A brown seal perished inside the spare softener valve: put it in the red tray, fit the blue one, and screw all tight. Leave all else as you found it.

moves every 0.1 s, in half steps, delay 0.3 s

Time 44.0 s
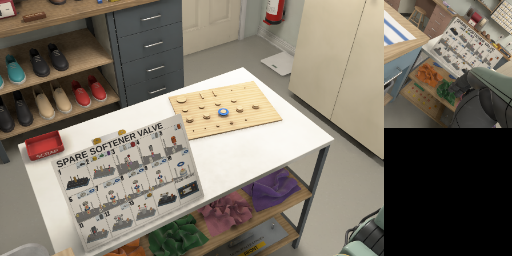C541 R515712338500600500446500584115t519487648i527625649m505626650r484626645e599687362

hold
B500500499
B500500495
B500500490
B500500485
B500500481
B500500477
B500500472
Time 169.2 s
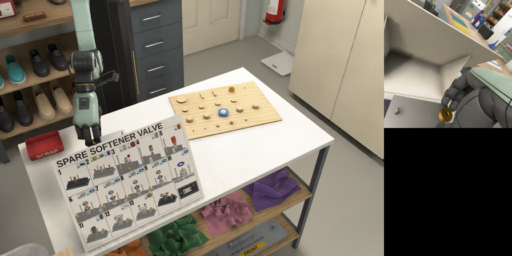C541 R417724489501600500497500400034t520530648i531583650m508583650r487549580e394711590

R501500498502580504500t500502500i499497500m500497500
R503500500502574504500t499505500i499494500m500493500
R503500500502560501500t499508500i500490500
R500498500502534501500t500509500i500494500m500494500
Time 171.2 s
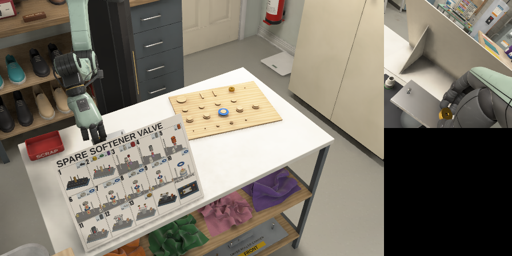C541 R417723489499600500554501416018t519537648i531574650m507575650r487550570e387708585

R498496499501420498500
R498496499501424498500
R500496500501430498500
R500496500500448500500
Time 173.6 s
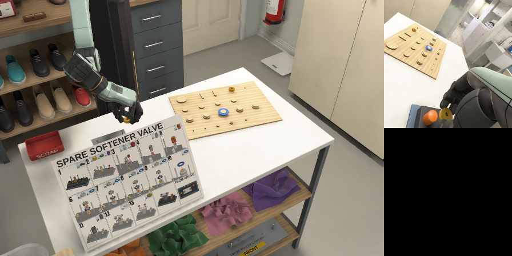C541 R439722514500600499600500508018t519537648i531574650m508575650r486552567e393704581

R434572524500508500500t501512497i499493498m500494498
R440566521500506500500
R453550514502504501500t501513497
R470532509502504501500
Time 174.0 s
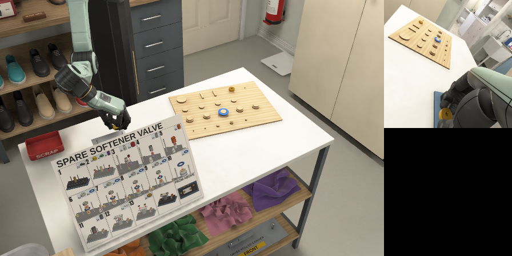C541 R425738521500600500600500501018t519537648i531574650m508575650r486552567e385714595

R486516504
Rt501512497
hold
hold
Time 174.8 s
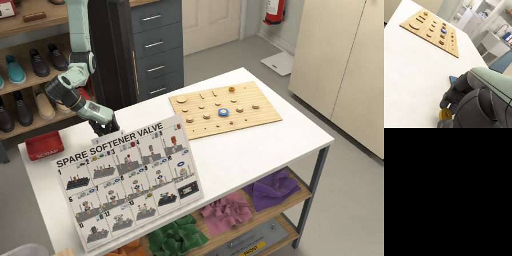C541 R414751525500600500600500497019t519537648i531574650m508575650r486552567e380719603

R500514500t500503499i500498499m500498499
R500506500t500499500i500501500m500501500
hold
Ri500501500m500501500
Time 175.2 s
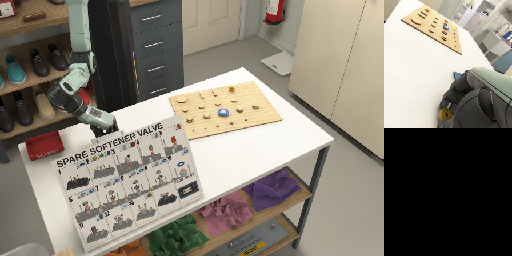C541 R414757525500600500600500497019t519536648i531574650m508575650r486552567e380719604

Rt500499500i500501500m500501500
Rt500497500i500503500m500503500
Rt500493500i500509500m500508500r500499503
R500494500m500507500r500499506
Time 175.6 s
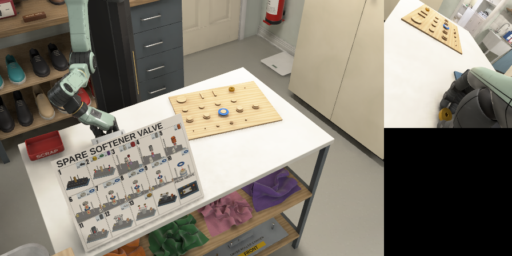C541 R414758525500600500600500497022t519535649i531575650m508577650r486552567e380719604

R500480500t501496500i499505500r500499506
R500464500500504500500t501500500i499500500m500500499r500499507
R501448496500518500500t501498500i499502500m500502499r501499506
R503440490500530500500t500494500i500506500m500506500r501498505
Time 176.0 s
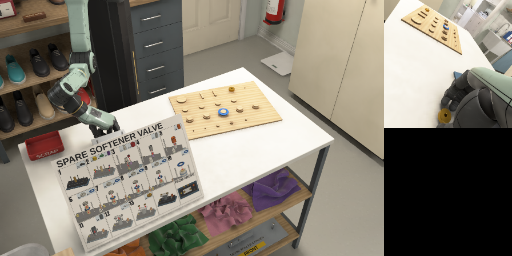C541 R414756525500600500600500497036t519528649i531583650m508584650r486551571e380719604

R507438485500534500500t500491500i500510500m500509500
R510440478500536500500t500489500i500511500m500511500r500499502
R511442473500536500500t500489500i500511500m500511500
R512442472500534500500
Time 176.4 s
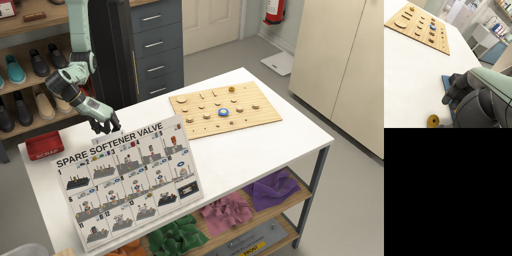C541 R414745524500600500598500481043t519525649i531587650m508588650r487549578e380719604

R511442473500534500500
R511442473500534500500m500501500
R512444469500534500500
R516452464499534502500
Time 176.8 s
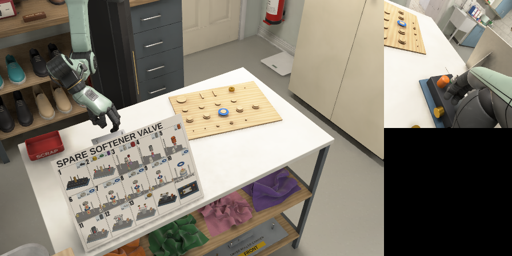C541 R417731518500600500589500455067t519513649i531599650m508600650r487548580e382718601

R520468452499536502500
R525484443500536500500
R525494440498534499500
R523498442497532500500
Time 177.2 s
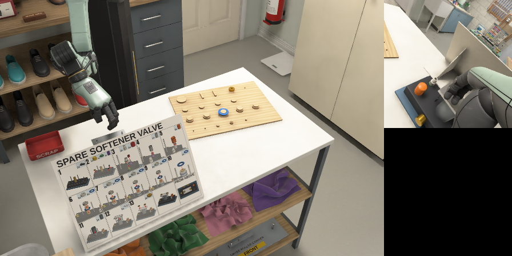C541 R420720510500600500574500433068t519512649i531600650m508600650r487548580e385715595

R520500452497528500500
R516498464497520500500
R507500482499510502500
hold
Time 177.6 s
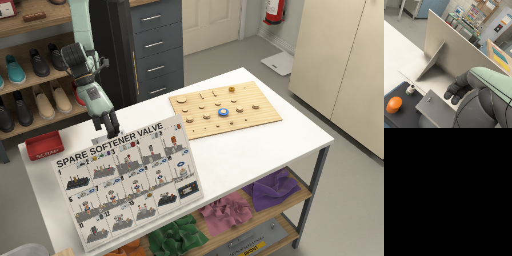C541 R425719497500600501554501416068t519512649i531600650m508600650r487548580e390711589

R499502502
R499502502498500499500
hold
R500500500
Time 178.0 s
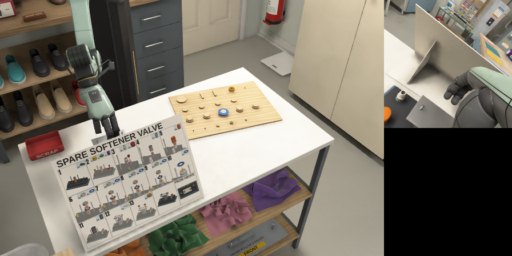C541 R427718494500600500548501412068t519512649i531600650m508600650r487548580e392709587

R500504500
R500520500500502500500
R499536502
R499540502500502500500
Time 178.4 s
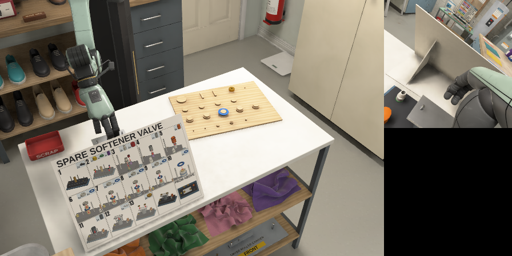C541 R427719494500600500548500412068t519512649i531600650m508600650r487548580e392709588

R500534500t500503500i500498500m500498500
R500518500t500507500i500494500m500494500
R500506500t500510500i500491500m500491500
Rt500511500i500489500m500489500
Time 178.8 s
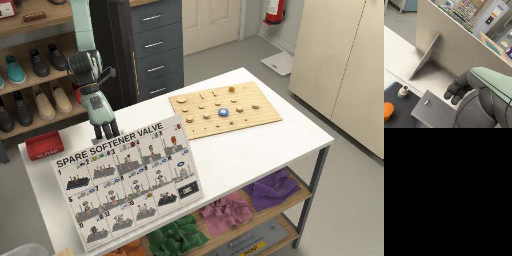C541 R427726494500600500546500411068t519512649i531600650m508600650r487548580e391711591

Rt500504500i500498500m500498500r500500499
Rt501513498i499495499m500495498r500500497
Rt502523496i499491498m500491497r500500496
R500496500t502525495i499489498m500489497
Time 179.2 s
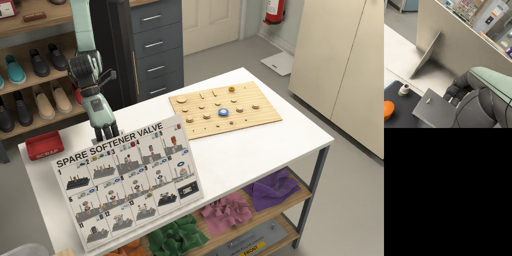C541 R427728494500600500546500411054t519519649i531592650m508593650r487548580e391712592

R500482500t502526495i499486498m499487497r500500496
R500468500m499486497
R498456499r500500497
R505452507m500487497r500501497
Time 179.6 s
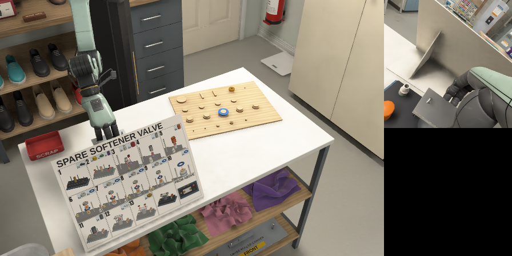C541 R427727494500600500546500411053t519521649i531593650m508593650r487548576e391712592

R525458530500502500500
R546470555500504500500r500501497
R561490572
R567506579502504501500r500501497
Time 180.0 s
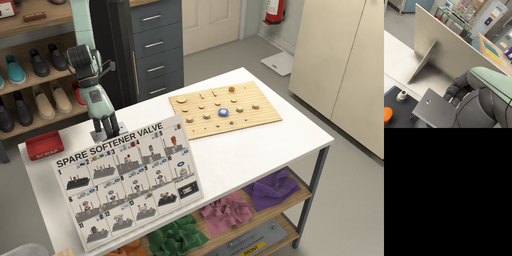C541 R428718495500600500546500411052t519521649i531592650m508592650r487549572e392710589

R567514579502504501500
R567518579500504500500
R567522579501504498500r500502499
R564522580503504500500
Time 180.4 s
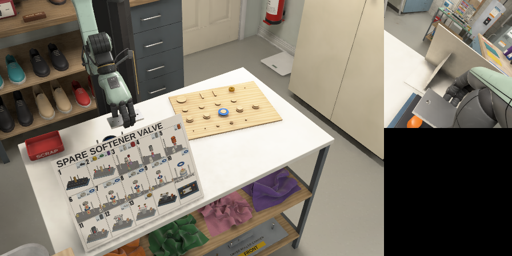C541 R441717511500600499543500410052t519521649i531592650m508592650r487550569e398713596

R564524580502504501500
R566526578
R566528578501502498500
R564528577501504498500
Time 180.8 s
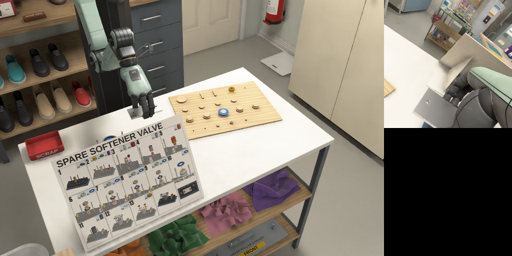C541 R456722529500600500540500408052t519521649i531592650m508592650r487552567e402718609

R564526577500504500500
R566526578500504500500
R566528578503504500500
R566528578503504500500
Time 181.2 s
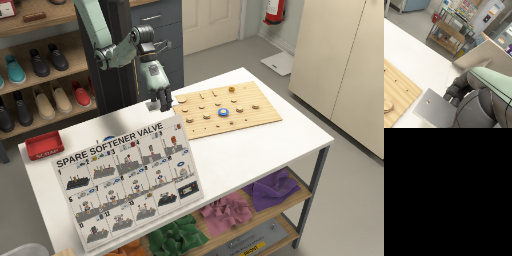C541 R471728546500600500537500407052t519521649i531592650m508592650r487552567e405721620

R566526578
R564526580501502498500
R564526577501504498500
R564526577500504500500
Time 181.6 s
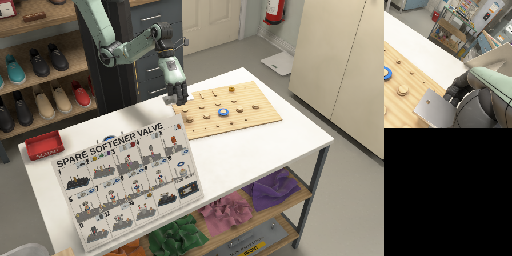C541 R486734564500600500534500406052t519521649i531592650m508592650r487552567e408722627

R566526578500504500500
R566526578501504498500
R561524574501504498500
R554522567
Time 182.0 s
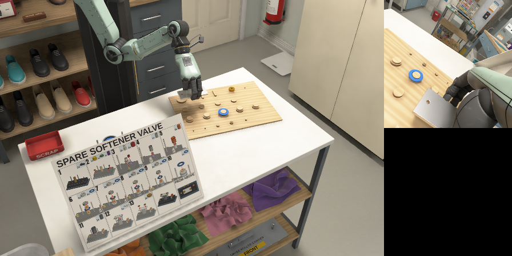C541 R500741581499600500531500405052t519521649i531592650m508592650r487552567e413721633

R542516549501502498500
R526510531
R512502514
hold
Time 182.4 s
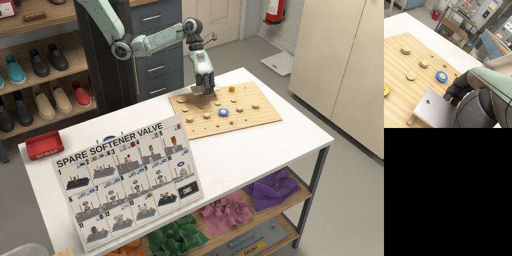C541 R513746597500600500529500404052t519521649i531592650m508592650r487552567e420719638

hold
hold
R500518500
R500536500
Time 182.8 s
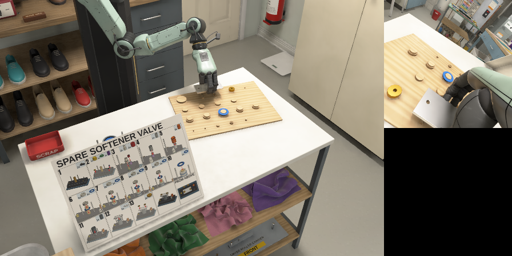C541 R516747600500600500528500404052t519521649i531592650m508592650r487552567e423718639

R500536500500498500500
R500528500t502520497i499490499m499490498
R499516502t501507499i500497499m500497499
R499506502t500499500i500501500m500501500
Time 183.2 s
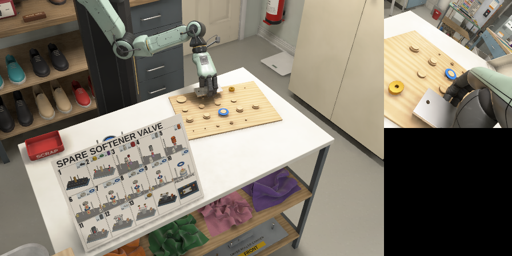C541 R516752600500600500529500404052t519521649i531592650m508592650r487552567e421719639

hold
Rt500499500i500501500m500501500
R500500500499500502500
Rt500497500i500503500m500503500
Rt500493500i500506500m500507500r500498503
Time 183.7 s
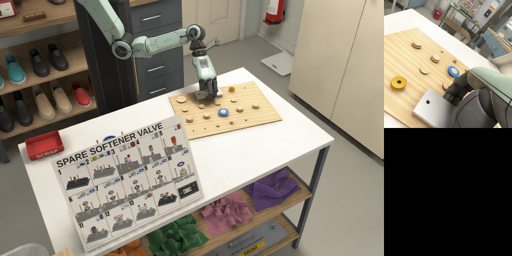C541 R516755600500600500529500404056t519519649i531594650m508594650r487552567e420719640

R500500500t500493500i500506500m500506500r500497507
R500498500t500496500i500503500m500503500r500497508
R500482500r500498508
R498466496r500499506
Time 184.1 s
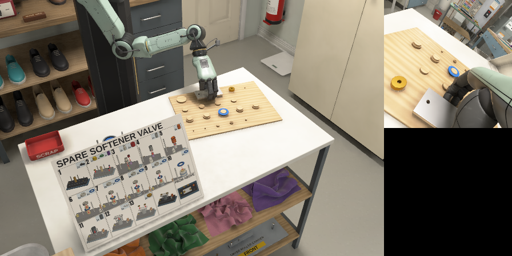C541 R516755600500600500529500404062t519516649i531597650m508597650r487552568e420719640

R482454478500498500500
R463448457
R446454436500496500500
R438464424
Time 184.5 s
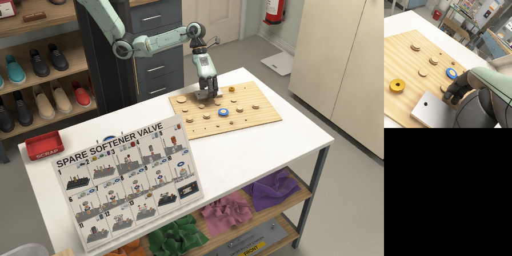C541 R516751600500600500529500404069t519512649i531600650m508600650r487548578e421719639

R434472422500496500500
R434474422500496500500
R434476422500496500500
R434474422499496502500
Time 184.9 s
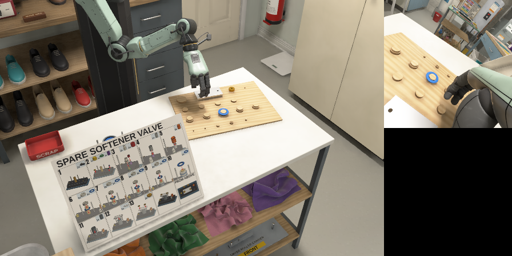C541 R505741587500600500532500405069t519512649i531600650m508600650r487548579e416721635

R433474421499496502500
R433474421500496500500
R433474421500496500500
R436472420499496502500
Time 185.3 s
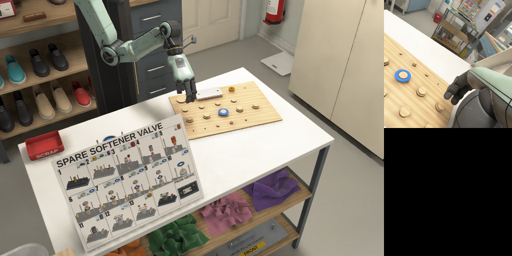C541 R490736569500600500535500406069t519512649i531600650m508600650r487548579e409722630

R436472420499496502500
R434474422
R434474422499498502500
R434474422499496502500
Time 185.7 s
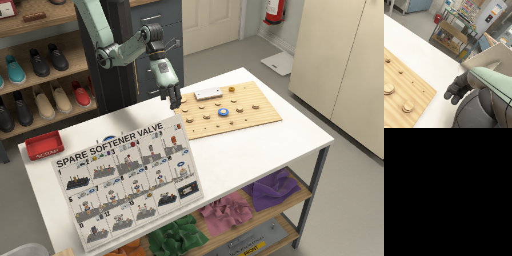C541 R475730551500600500539500408069t519512649i531600650m508600650r487548579e406722623

R434474422500496500500
R433472421500496500500
R433474421499496502500
R434478422497496500500
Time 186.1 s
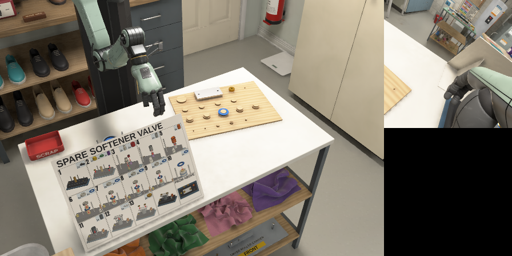C541 R461724534500600500541500409069t519512649i531600650m508600650r487548579e403720613

R433488421498496499500
R431498419500496500500
R434502422
R439502428497498500500
